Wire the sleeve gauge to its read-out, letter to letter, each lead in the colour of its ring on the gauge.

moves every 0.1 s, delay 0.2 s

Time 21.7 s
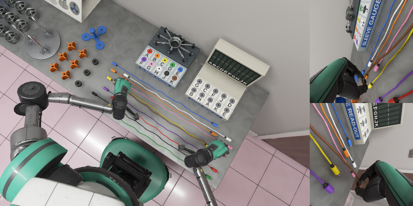C577 R579742250549581468557498582002t515535624i516559626m506545563r490542556l478541551e565696163 L458741330451581532447501415002t515466624i516441625m507456564r490458558l478459552e385688302

R504463527512501516500i501494498m500500502r500499502 L534465509490498483500r500500501
R505466529512502516500 L537468510490499483500m500500501l501500501
R505471533512502516500 L539473509490499482500
R505474536512502516500 L541476510491499482500
R505479538513501516500 L543481510490498482500
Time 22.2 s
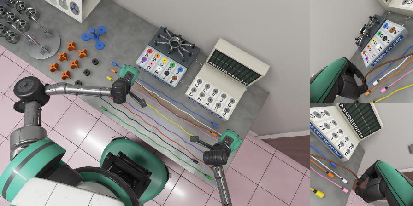C577 R580723264523596486560497580002t515535624i516560626m507544566r490541559l479540553e567694169 L476723334477596515450502414002t515466624i516440626m506456566r490458559l479459553e390684305

R506483540513501516500 L545486511490498483500t500494498i500507498
R506489541512501516500 L545491511490499482500t501492498i501508498m500500499r500500499l500500499
R506495542512502515500t501508498i501491497 L546496511491499482500t501491497i501509497m500500498r500499498
R505504542513502515500t501509498i502490497m500500499r500501499l500501499 L545504511491498482500t501490497i502510497l500499498
R505513540513502515500t501510497i502489496m500500498r500501498 L545511511491498482500t501489496i502511496m500499498r500499498e523511497
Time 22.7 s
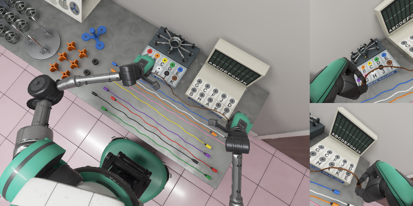C577 R582715285494600506562499579002t515535624i516560626m507544566r490541559l479540554e566698184 L500715338508600497452501412002t515465624i516441626m506456566r490458559l479459553e403687307

R505524535513502516500t501512496i502488496m500500497l500501498 L541521510490498482500m500499498
R505531529513502516500t502513496i502487496r500501498 L536529509491499482500i501511496l500500499
R504537520513502515500 L526537507491498483500r500500499
R503538512512502515500 L517540505491498482500
R503535505512501515500t501512496m500501499 L508537503491498482500
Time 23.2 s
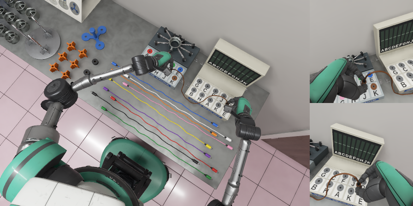C577 R583724304467590528564500576001t515535624i516559626m507545564r490543557l478542552e559706193 L522724343538591481455500411002t515465624i516441625m506455563r490457557l478459551e413695304

R502528500512501514500 L502531502491499483500
R502516498508502509500 L499518501494499489500
L498508500t501490497i501509497
R500500500t501509498i501491497 Lt501492498i501508498
Rt501506499i500494498m500499501 Lt501495499i501505499m500501501
